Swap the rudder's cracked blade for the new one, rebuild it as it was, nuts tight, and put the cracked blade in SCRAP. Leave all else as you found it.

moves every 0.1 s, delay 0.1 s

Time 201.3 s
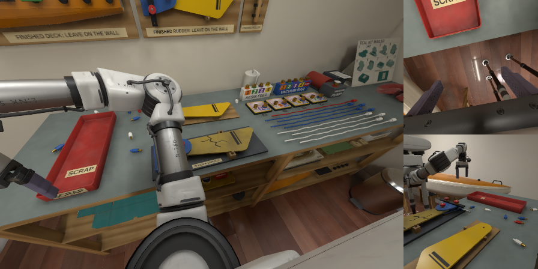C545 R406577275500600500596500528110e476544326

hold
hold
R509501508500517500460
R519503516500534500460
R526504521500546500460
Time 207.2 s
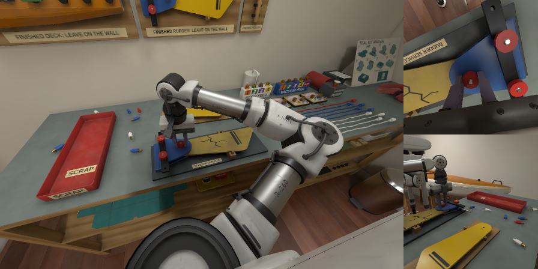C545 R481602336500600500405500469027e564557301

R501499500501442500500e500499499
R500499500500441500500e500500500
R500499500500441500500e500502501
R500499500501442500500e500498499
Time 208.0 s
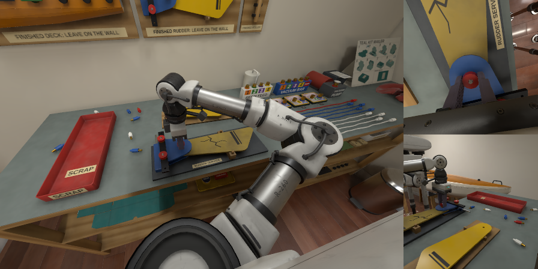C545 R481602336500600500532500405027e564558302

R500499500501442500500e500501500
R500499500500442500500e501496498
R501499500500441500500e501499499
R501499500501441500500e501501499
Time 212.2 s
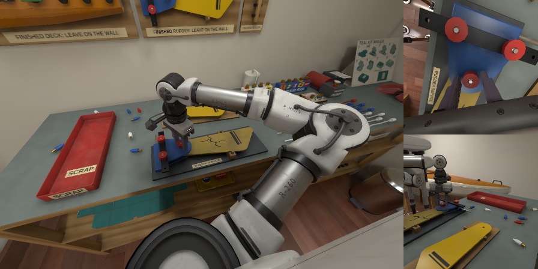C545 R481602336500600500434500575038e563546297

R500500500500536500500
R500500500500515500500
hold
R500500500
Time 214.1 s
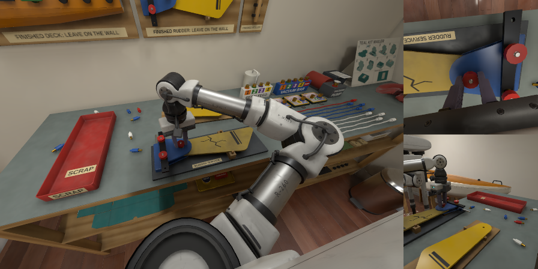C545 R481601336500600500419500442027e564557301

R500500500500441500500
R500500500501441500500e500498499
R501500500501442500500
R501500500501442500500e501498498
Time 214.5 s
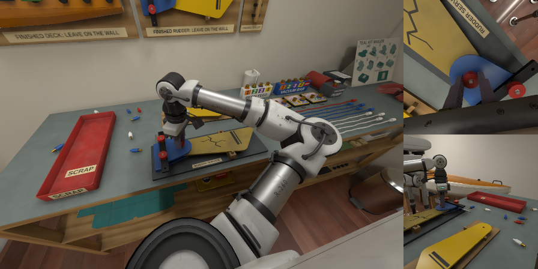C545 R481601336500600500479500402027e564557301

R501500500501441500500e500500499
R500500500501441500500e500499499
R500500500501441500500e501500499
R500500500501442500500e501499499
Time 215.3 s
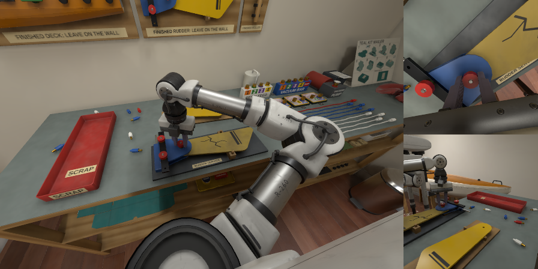C545 R481601336500600500600500491027e564558302

R500500500500442500500e500513505
R500500500500442500500
R501500500500445500511
R501500500500464500500
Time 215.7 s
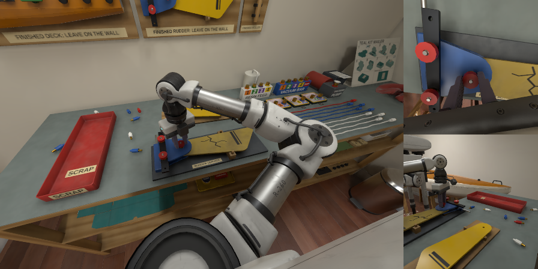C545 R481602336500600500573500568027e564562303

R500500500500485500500
hold
hold
hold
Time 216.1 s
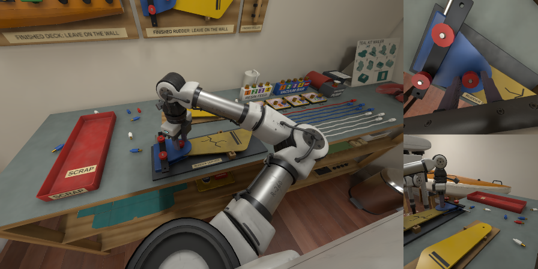C545 R481602336500600500547500588038e563565305

hold
hold
R500500500500523500500
R500500500500547500500
R501500500500558500500
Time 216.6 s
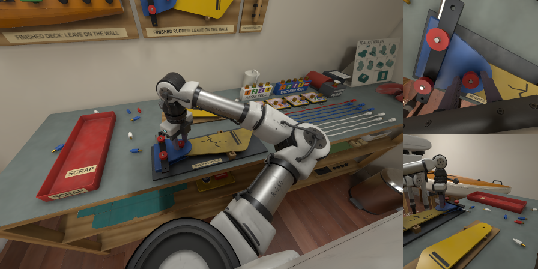C545 R481602336500600500573500568038e564562303

R500500500500558500500e502475490
R500500500500558500500
R500500500500559500500
R500500500500559501500
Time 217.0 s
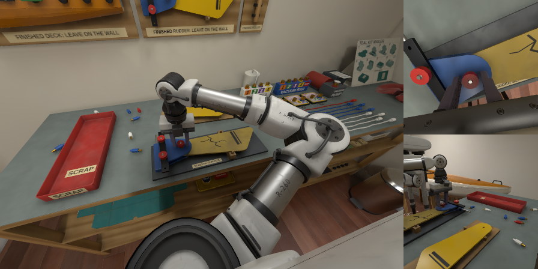C545 R481602336500600500600500502038e564555301

R500500500500558501500
R500499500500558500500e499488495
R500499500500558500500e499492497
R499500500500559500500e500500500
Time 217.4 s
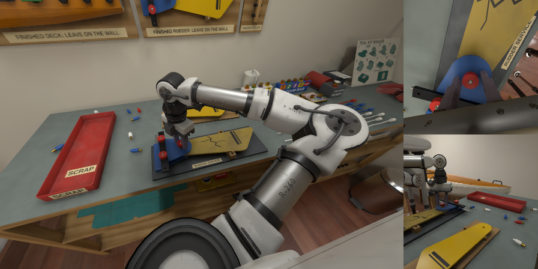C545 R481601336500600500560500420038e563546297

R500500500500559500500e500498499
R500500500500558500500e501505502
R500500500500558500500e500498499
R500501500500558500500e501503501
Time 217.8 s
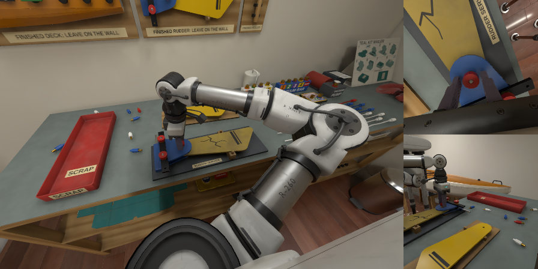C545 R481601336500600500480500402038e563546297

R500500500500559500500e501497498
R500500500500559501500e500501500
R500500500500559500500e500496498
R500500500500558500500e500501501
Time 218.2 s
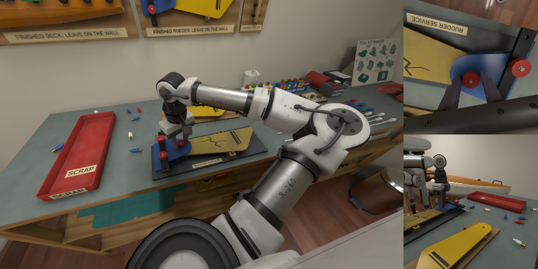C545 R481601336500600500413500451038e563546297

R500500500500558500500e500500500
R500500500500558500500e500503501
R500500500500559500500e499499500
R500500500500559500500e500501501
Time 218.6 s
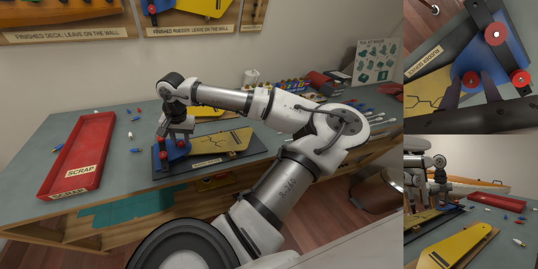C545 R481601336500600500402500521038e563546297

R500500500500558500500e500497499
R500500500500558500500e500500500
R500500500500555500462
R500500500500536500500
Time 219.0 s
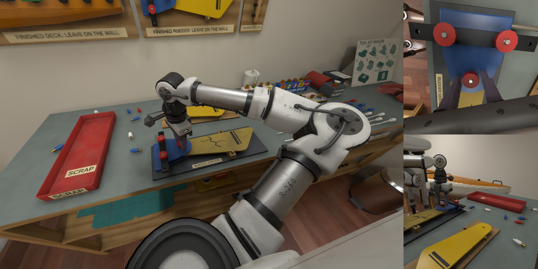C545 R481601336500600500459500591038e563545296

R500500500500515500500
hold
hold
hold
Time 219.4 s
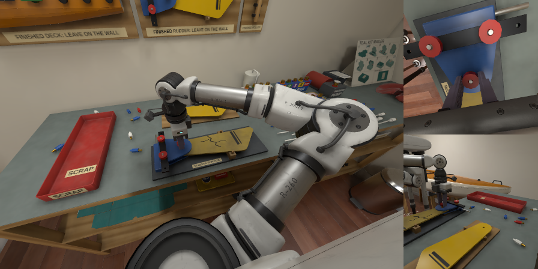C545 R481601336500600500472500596027e563543296

hold
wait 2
R500500500500477500500e503513505
R500500500500453500500
R500500500500442500500
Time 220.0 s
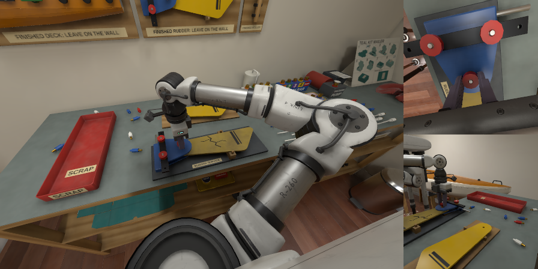C545 R481601336500600500452500588027e563548298

R500500500500442500500
R500500500500442500500e501526510
R500500500500441500500e500520508
R500500500500441500500e500505502
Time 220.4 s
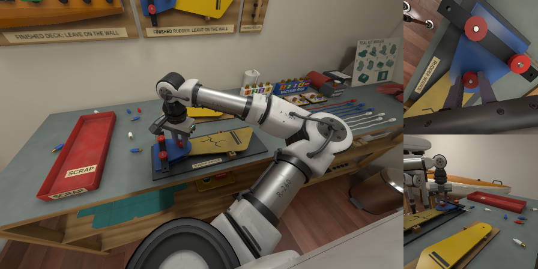C545 R481601336500600500405500533027e564555301

R500500500500442500500
R501500500500442500500e500498499
R501500500500441500500
R501500500500441500500e499494498
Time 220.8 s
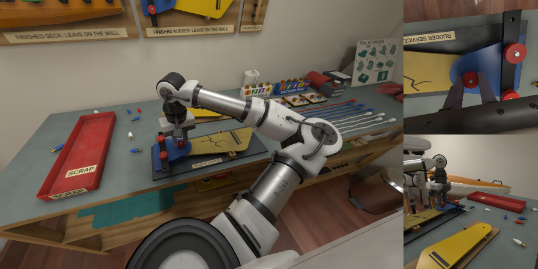C545 R481602336500600500413500451027e564558301

R500500500501441500500
R500500500501442500500e500496498
R501500500501442500500e500499499
R501500500501442500500e500499499
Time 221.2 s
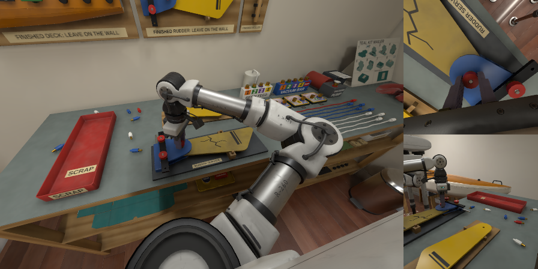C545 R481601336500600500479500402027e564557301

R501500500501441500500e499500500
R501500500501441500500e500499499
R501500500501441500500e500499499
R501500500501442500500e499503501
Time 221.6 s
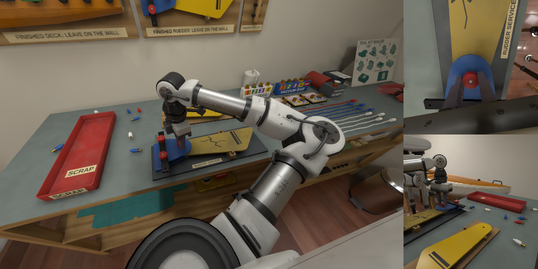C545 R481601336500600500567500426027e564557301

R500500500500442500500e500497499
R500500500500441500500
R501500500501441500500e501498498
R501500500500441500500e500501500
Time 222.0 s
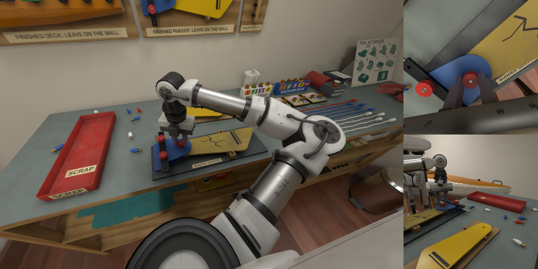C545 R481601336500600500600500491027e564558302

R501500500500442500500
R500500500500442500500
R500500500500445500511
R500500500500464500500
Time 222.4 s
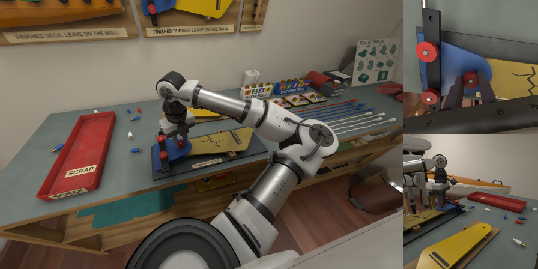C545 R481601336500600500566500575027e563564304

R500500500500485500500
hold
hold
hold
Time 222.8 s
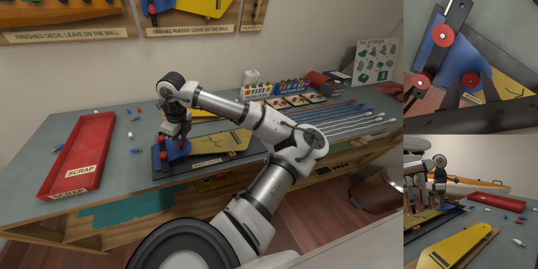C545 R481601336500600500547500588038e563565304

hold
hold
R500500500500524500500
R500500500500547500500e502481493
R501499500500558500500
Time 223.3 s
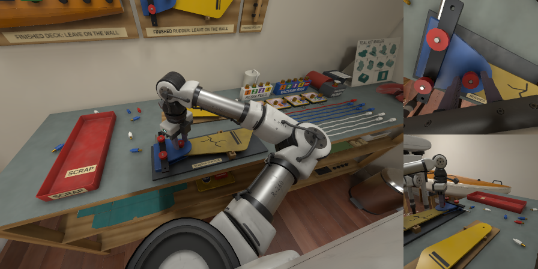C545 R481601336500600500566500575038e563564304

R500500500500559500500
R500500500500560500500
R500500500500559500500
R500500500500559500500e499474489
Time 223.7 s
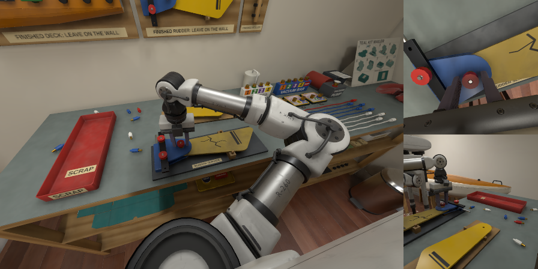C545 R481601336500600500599500490038e564552300

R500500500500559501500
R500500500500559501500e500490495
R500499500500559500500e500499500
R500500500500559500500e500503502
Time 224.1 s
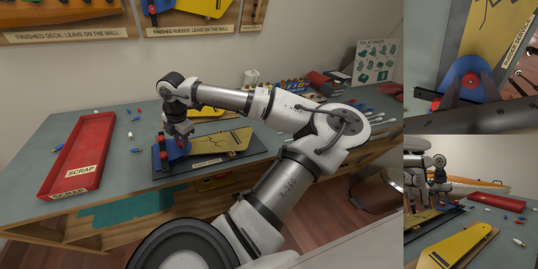C545 R481601336500600500558500418038e563547297

R500500500500559500500e500499499
R500500500500559500500e500500500
R500500500500560500500e500497499
R499500500500560500500e500499500
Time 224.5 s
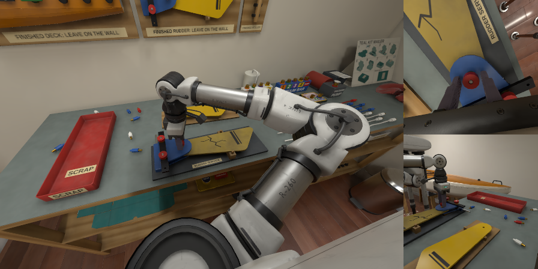C545 R481601336500600500476500403038e563546297

R500500500500559500500e501503501
R500500500500559500500e501501500
R500500500500559500500e501500499
R500500500500559500500e501498498
